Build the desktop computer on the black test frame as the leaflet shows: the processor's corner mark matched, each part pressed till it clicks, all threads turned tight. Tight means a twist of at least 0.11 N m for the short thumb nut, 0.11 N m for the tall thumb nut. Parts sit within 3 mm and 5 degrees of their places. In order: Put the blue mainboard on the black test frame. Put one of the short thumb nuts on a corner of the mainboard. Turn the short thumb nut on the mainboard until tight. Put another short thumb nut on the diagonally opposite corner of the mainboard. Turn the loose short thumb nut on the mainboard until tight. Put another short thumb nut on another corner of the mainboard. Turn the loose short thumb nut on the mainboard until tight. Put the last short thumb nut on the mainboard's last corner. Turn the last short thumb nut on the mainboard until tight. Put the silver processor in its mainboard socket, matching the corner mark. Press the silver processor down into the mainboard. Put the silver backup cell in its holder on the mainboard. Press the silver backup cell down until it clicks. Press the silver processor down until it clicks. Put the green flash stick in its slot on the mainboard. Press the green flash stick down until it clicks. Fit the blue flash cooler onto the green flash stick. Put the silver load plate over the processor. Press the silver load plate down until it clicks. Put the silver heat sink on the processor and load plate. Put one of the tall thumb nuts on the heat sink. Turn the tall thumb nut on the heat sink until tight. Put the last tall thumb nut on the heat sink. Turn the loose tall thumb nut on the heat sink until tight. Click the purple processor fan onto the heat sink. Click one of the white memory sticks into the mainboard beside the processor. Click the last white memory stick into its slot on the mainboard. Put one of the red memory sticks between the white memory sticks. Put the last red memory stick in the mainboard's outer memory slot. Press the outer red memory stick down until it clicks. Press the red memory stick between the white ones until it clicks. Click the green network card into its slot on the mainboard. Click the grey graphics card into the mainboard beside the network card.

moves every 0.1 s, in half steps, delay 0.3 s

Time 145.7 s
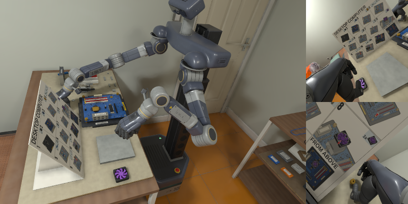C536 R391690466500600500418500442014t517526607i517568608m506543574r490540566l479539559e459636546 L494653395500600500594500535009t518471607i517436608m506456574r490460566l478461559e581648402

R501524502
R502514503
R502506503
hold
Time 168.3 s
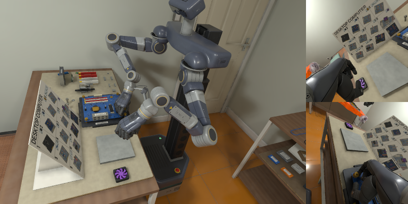C536 R480690474500600500458500409009t517530606i517565608m507544574r490541566l479539559e450609558 L494653395500600500594500535009t518471607i517436608m506456574r490460566l478461559e581648402

R532498488
R537498485t504500500
R539498507t508500500
R539498530t511502499
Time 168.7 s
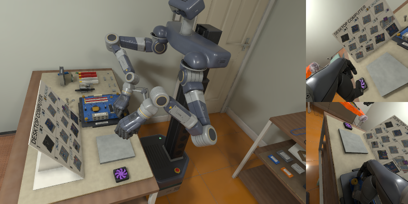C536 R481690469499600501457500409010t511529607i518564608m507544574r490541566l479539559e451609553 L493653395500600500594500535009t518471607i517436608m506456574r490460566l478461559e581648402

R509500530
R480500517t500501500e498484520
R469500519t498500500
R465500523
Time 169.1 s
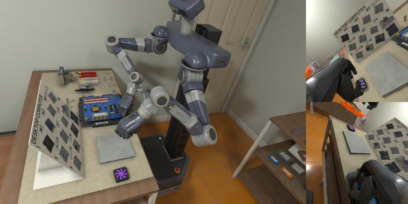C536 R487690472500600500458500409009t520530606i517564608m507544574r490541566l479539559e451611555 L494653395500600500593500536009t518471607i517436608m506456574r490460566l478461559e581648402

R470500497
R478498464i501496498
R501498467i500499499
R524500486
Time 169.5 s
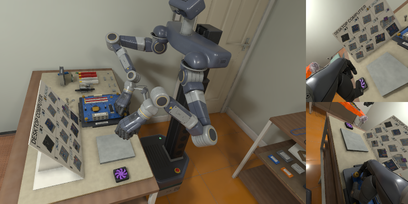C536 R480690474500600500458500409009t518530606i517565608m507544574r490541566l479539559e450608558 L494653395500600500594500535009t518471607i517436608m506456574r490460566l478461559e581648402

R532500488e502508473
R536498483
R541498506t507501500
R541498529t510502499
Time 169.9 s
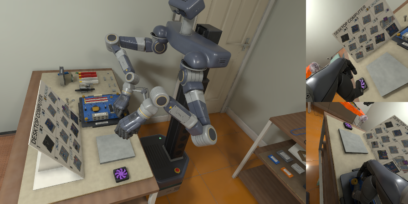C536 R481690469499600501457500409009t511529606i518564607m507544574r490541566l479539559e451609553 L493653395500600500594500535009t518471607i517436608m506456574r490460566l478461559e581648402

R506500529t506502499
R478500518t501500500
R467500520t499500500e497478523
R458500523t498500500i499501501e498478527
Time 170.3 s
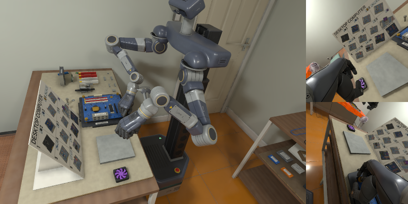C536 R487690472500600500458500409009t519530606i518564607m507544574r490541566l479539559e451611554 L494653395500600500593500536009t518471607i517436608m506456574r490460566l478461559e581648402

R449502500e497482511
R457502475i499495499e501488478
R497498472
R525498487
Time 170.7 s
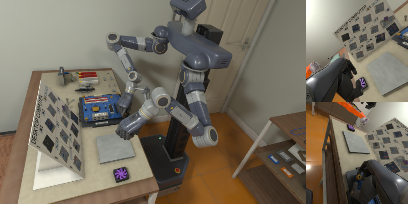C536 R481690473500600500458500409010t518530606i517566609m507544574r490541566l479539559e450607557 L494653395500600500593500536009t518471607i517436608m506456574r490460566l478461559e581648402

R531498505
R526496512499496498500t503500500
R515492510500480500500
R501490506500464500500t502501500e499448510
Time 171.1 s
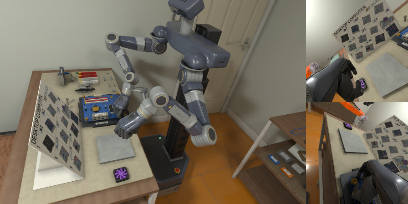C536 R481690470500600500458500409010t514529607i518564608m507544574r490541566l479539559e450608554 L493653395500600500594500535009t518471607i517436608m506456574r490460566l478461559e581648402

R498494504500456500500
R498498501500458500500t499500500
R501498502500474500500t499500500
hold
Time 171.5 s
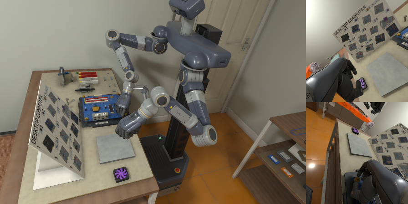C536 R483689471500600500480500402009t518530607i518564608m507544574r490541566l479539559e450600555 L494653395500600500594500535009t518471607i517436608m506456574r490460566l478461559e581648402

hold
hold
Rt500504500i500495500
Rt500505500i501495500
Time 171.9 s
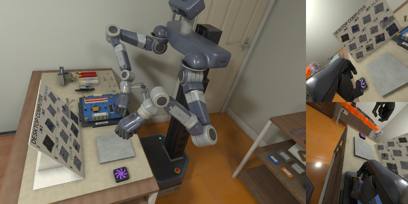C536 R483688471500600500491500400009t517530607i518564608m507544574r490541566l479539559e451595554 L494653395500600500594500535009t518471607i517436608m506456574r490460566l478461559e581648402

Ri501495500
Rt501503498i501495497m500500499
Rt502515491i503485490m500500497r500500498l500500498
Rt504525483i506477482r500500497
R501500502500502500500t504527481i506474479m500500497l501500497
R501500502500524500500t505528480i507473479m500500497r500500497
